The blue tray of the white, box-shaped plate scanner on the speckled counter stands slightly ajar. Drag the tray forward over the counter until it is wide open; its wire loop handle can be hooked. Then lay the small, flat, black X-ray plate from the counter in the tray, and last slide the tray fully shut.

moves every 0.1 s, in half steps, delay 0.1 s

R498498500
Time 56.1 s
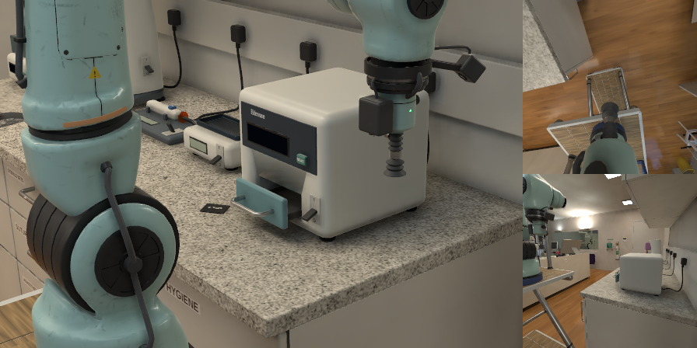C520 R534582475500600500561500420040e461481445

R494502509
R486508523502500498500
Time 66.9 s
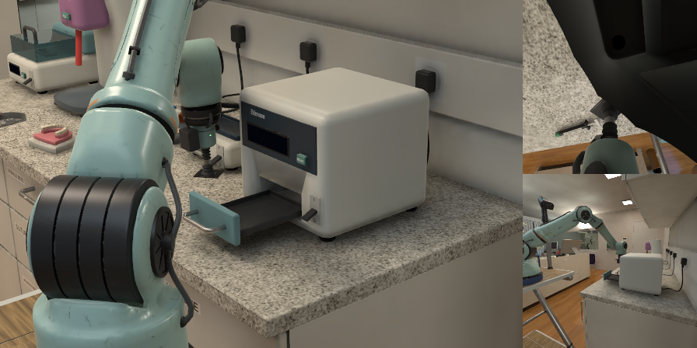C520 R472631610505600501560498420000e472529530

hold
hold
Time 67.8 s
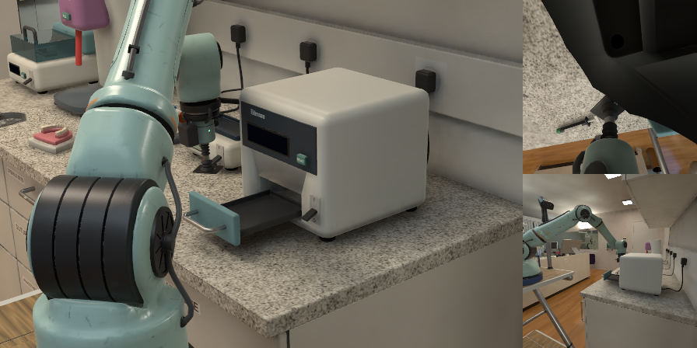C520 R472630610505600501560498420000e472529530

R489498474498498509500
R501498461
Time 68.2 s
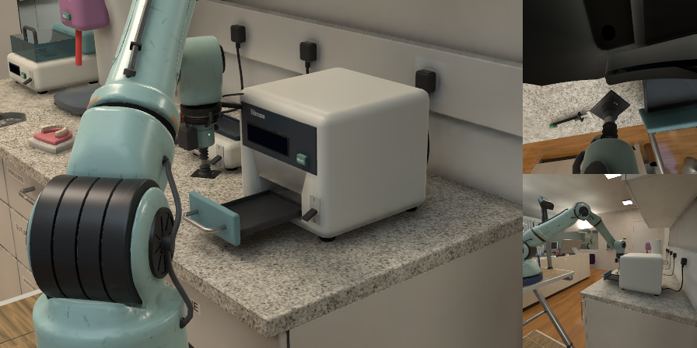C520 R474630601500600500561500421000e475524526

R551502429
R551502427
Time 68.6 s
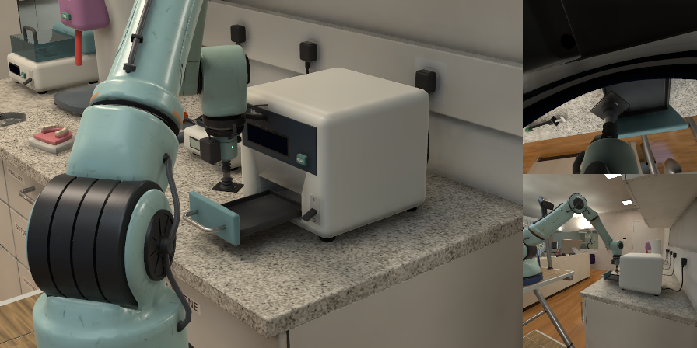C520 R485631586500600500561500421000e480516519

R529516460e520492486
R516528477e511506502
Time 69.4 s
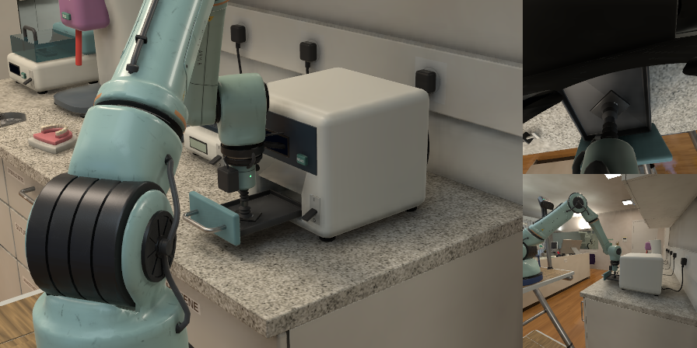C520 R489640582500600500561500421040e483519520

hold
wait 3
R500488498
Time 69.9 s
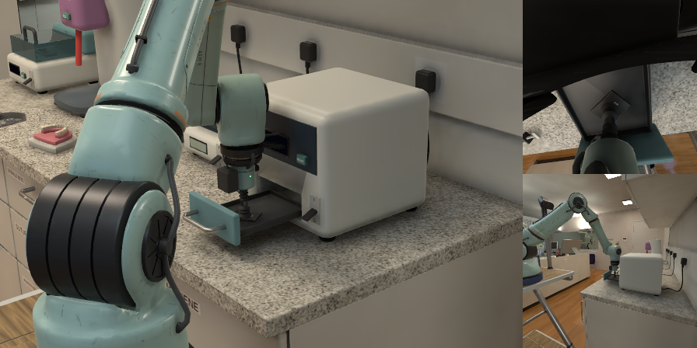C520 R488640582500600500561500421040e483519520

R500476498
R497460496
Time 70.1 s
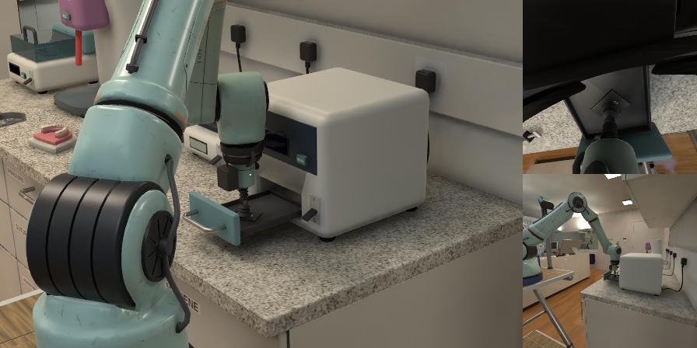C520 R488637582500600500561500421040e483517519

R493446493
R488444488
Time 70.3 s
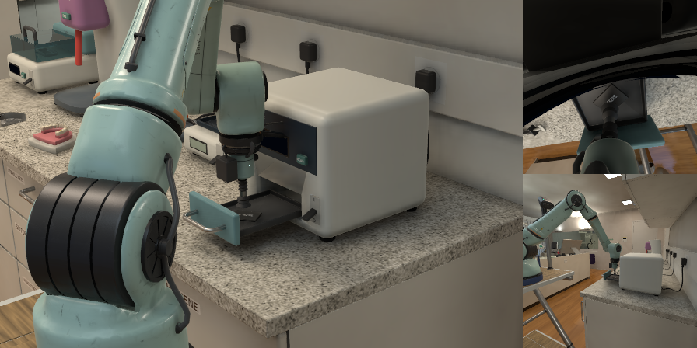C520 R488633582500600500561500421040e482514516

R483452485
R483466487
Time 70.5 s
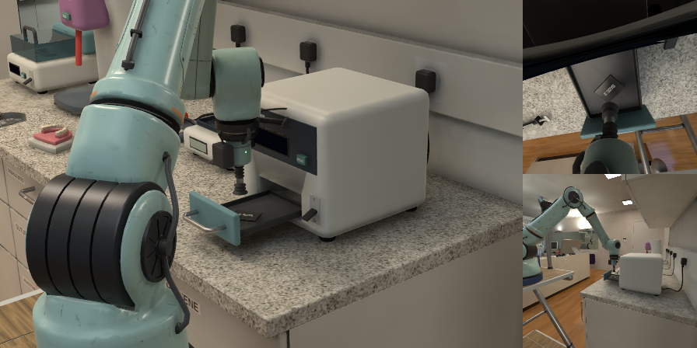C520 R486627580500600500561500421040e481511513

R488478490
hold
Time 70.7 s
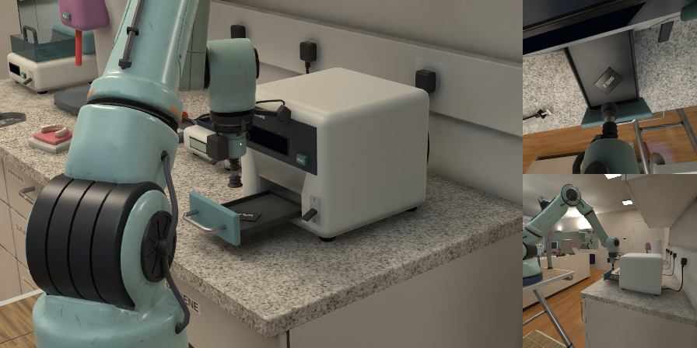C520 R485625579500600500561500421040e480509512

R497496496
hold
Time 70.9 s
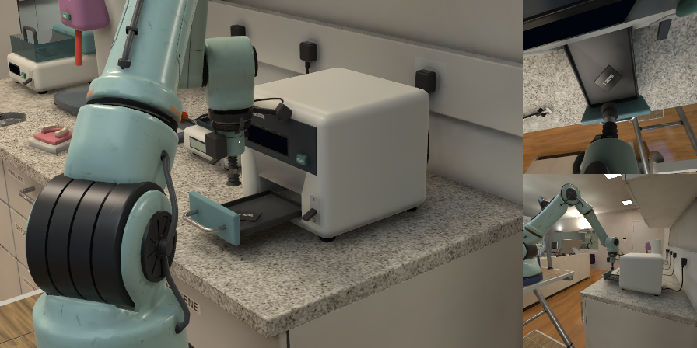C520 R485625579500600500561500421040e480509512

hold
R488498490502500498500
R472498479503500495500
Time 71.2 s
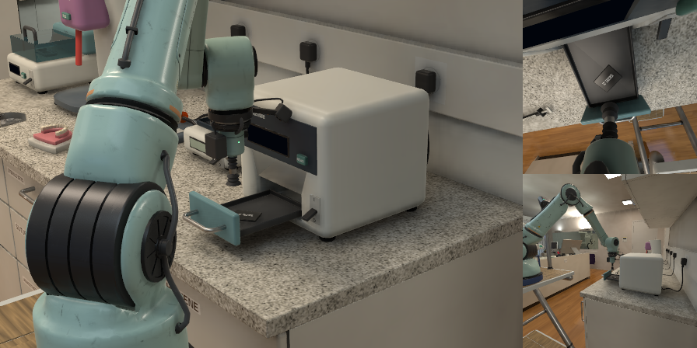C520 R484625578500600501561500421040e479508511

R450496463506500491500
R433498450510500486500
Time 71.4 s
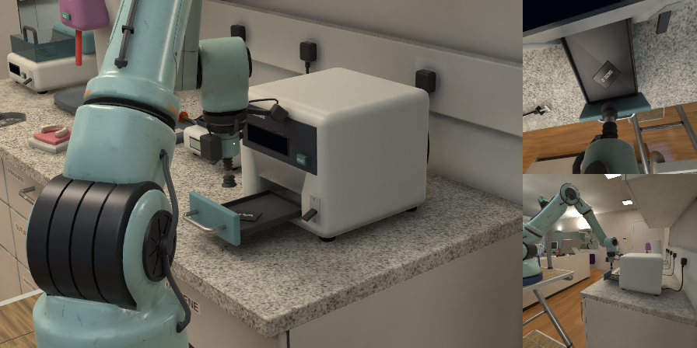C520 R481625576502600502561500421040e473506509

R428500445510500486500
R435510449510502488500
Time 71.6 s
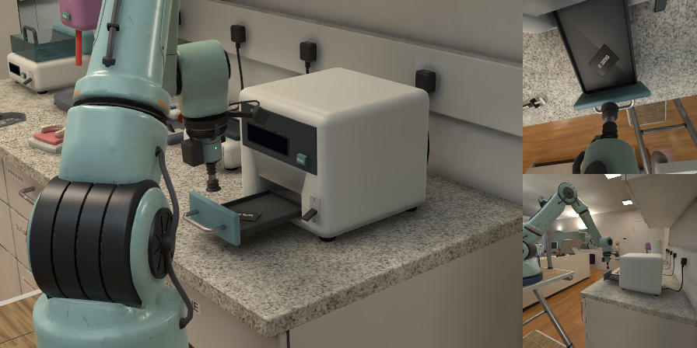C520 R473625570508600506561500421040e464502506

R452532462506500491500
R469554477505500493500e444522525
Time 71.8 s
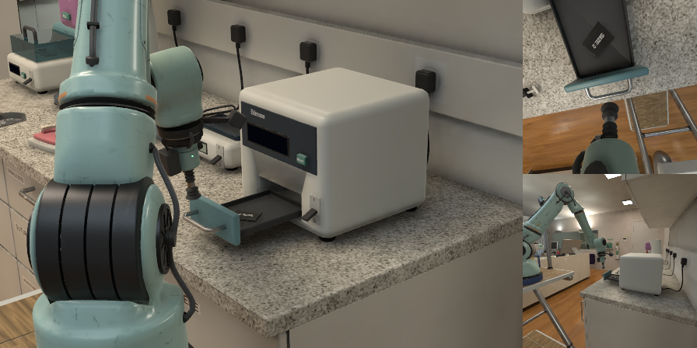C520 R466628565513599509561500420040e455502506

R486568490e455536541
R498568498e462544548
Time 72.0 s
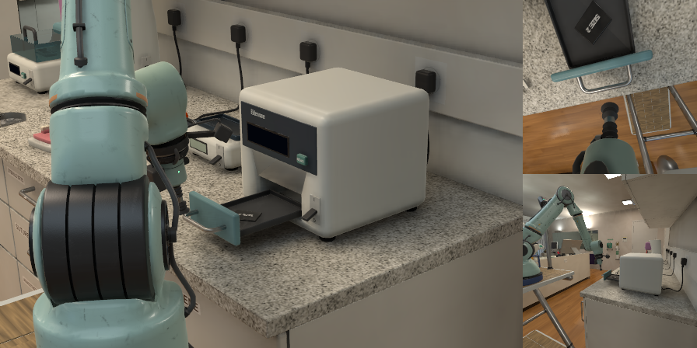C520 R464634564514598510560500420040e450506510

R511554506
R521534512
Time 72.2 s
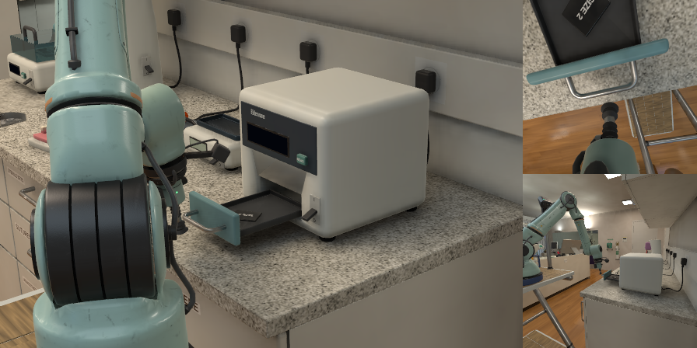C520 R464641564514598510560499420040e448510515

R528516519
R533504524
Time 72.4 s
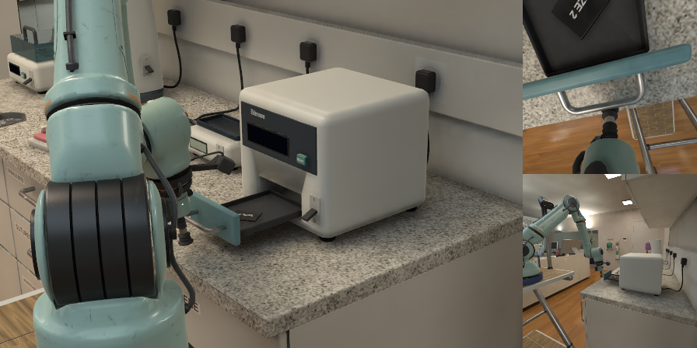C520 R467645566514598510560499420040e450512517

R543498530
R552496537
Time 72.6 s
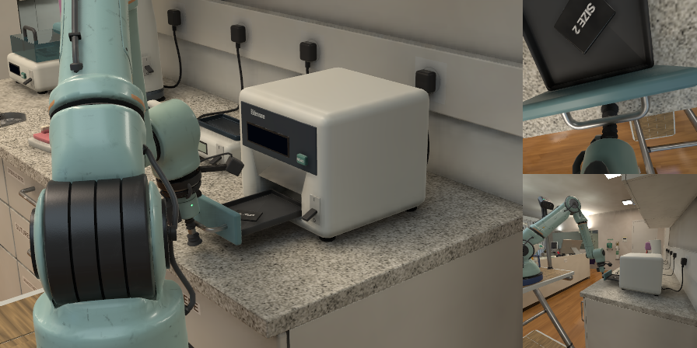C520 R471645569514598510560500420040e454514519

R557496540
R557498542
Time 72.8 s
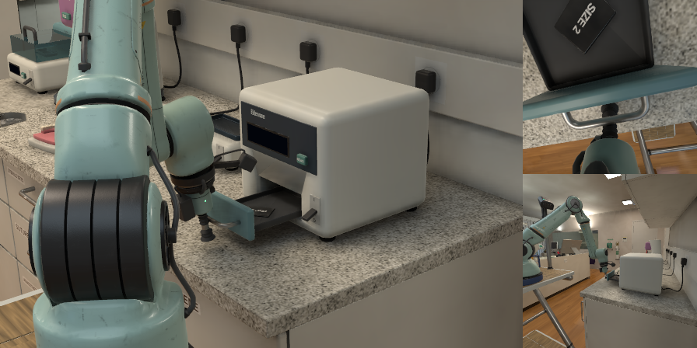C520 R479645575514598510560500420040e460515521

R557498542
R554496538
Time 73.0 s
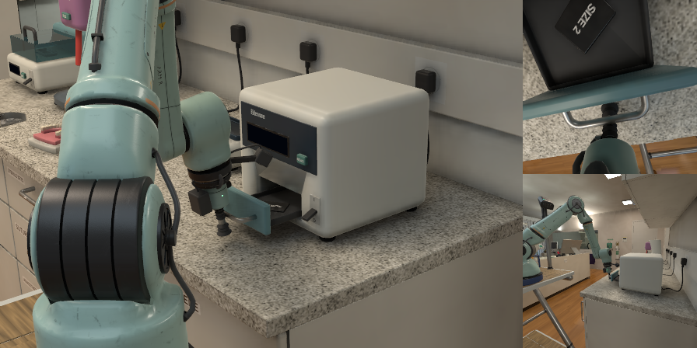C520 R485645580514598510560500420040e467517522

R543496530
R530498521
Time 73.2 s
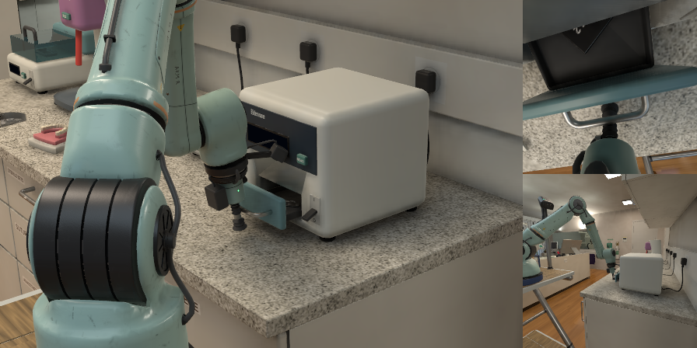C520 R489645583514598510560499420040e471519523

R521498514
R514498510
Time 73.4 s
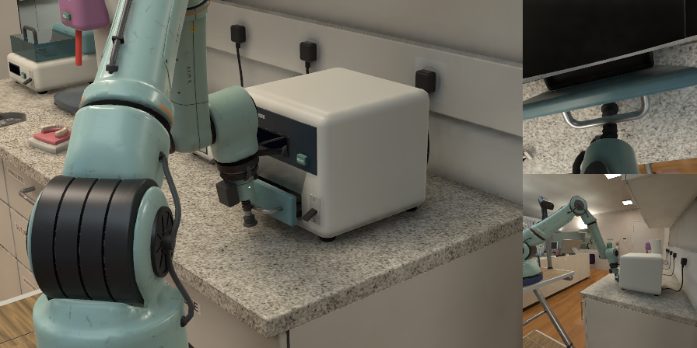C520 R492645585514598510560500420040e474520524

R507498505
hold
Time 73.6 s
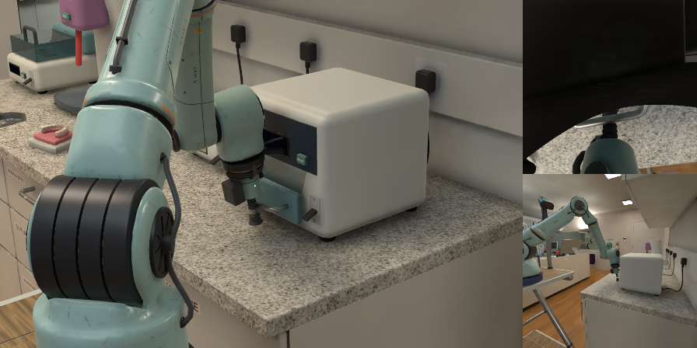C520 R493645586514598510560500420040e474521524

hold
R490494492
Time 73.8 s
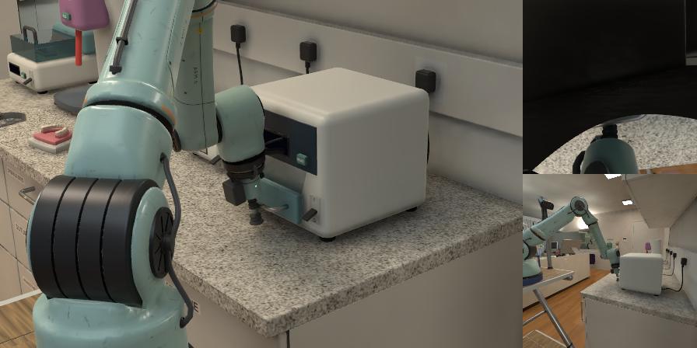C520 R493645586514598510560500420040e474521524

R479492484
R464486474e483480485
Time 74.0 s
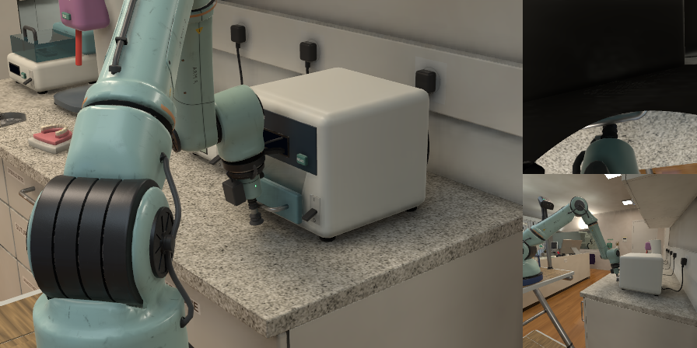C520 R492645585514598511560500420040e472519523

R459476467
R466456474
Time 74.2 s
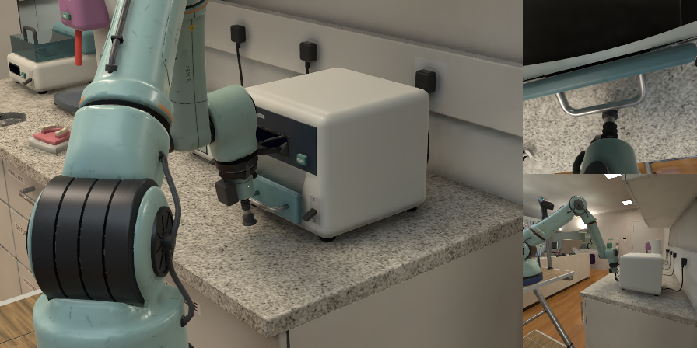C520 R488643582514598510560500420040e470516521

R480438483
R490422490
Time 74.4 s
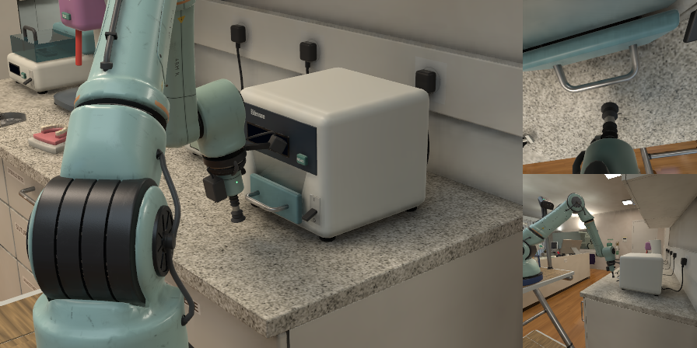C520 R485638580514598511560500420040e469511517

R492414491
R493420493
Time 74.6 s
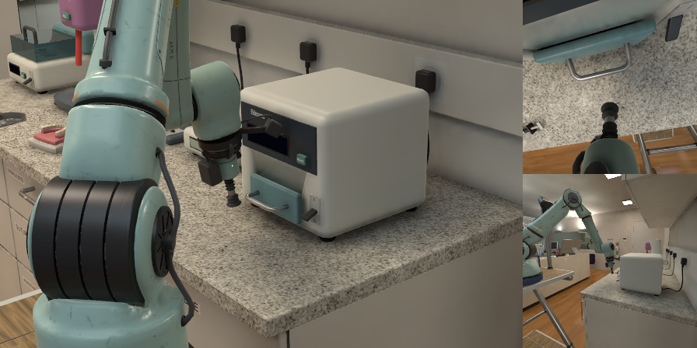C520 R484629579514598511560500420040e470506511

R495434495
R495454497
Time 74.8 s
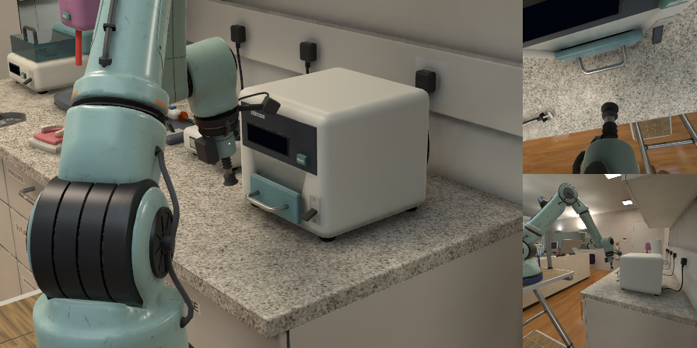C520 R484621578514598511560500420040e471503506

R497470496
hold
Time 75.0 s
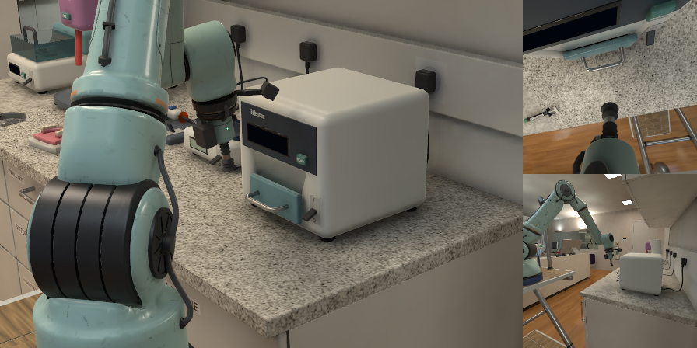C520 R483616578514598510560500420040e471501504

hold
hold
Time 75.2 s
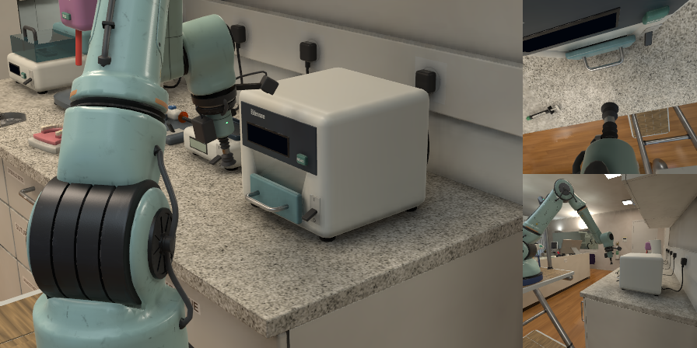C520 R483616578514598510560500420040e471501504

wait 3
R500496498
hold
hold
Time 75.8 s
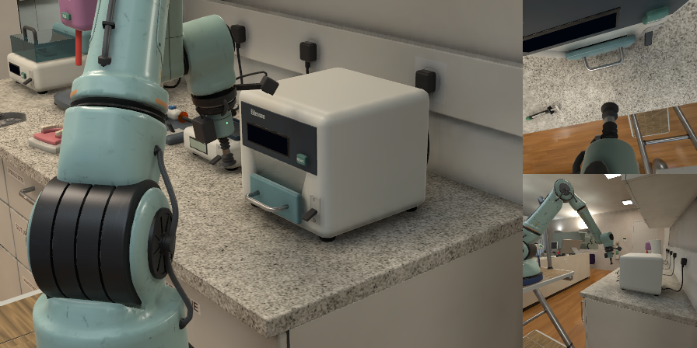C520 R483615578514598510560500420040e471501504

R498498498
hold
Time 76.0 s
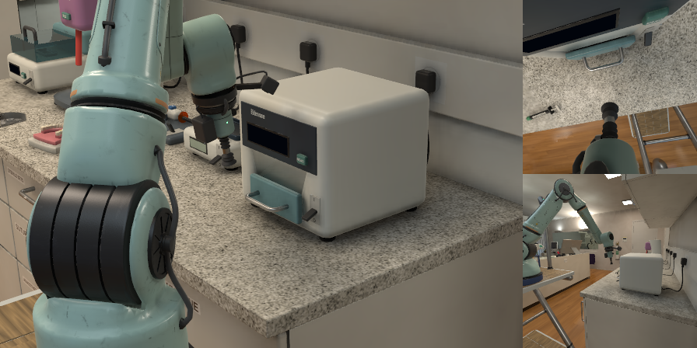C520 R483615578514598510560500420040e471501504

hold
hold
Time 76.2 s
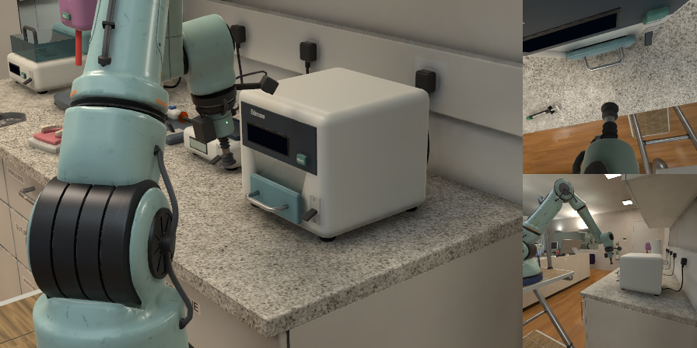C520 R483615578514598510560500420040e471501504

hold
hold
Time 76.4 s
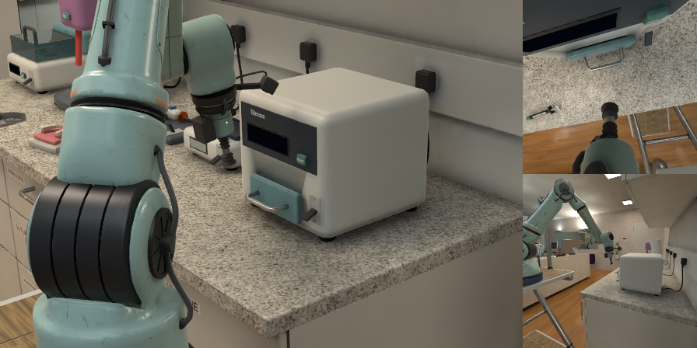C520 R483615578514598510560500420040e471501504

hold
hold
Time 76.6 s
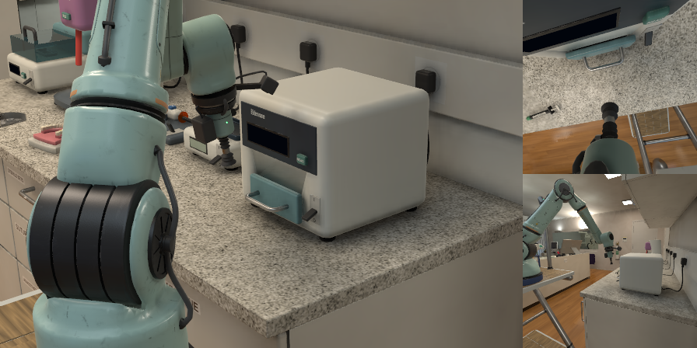C520 R483615578514598510560500420040e471501504

done
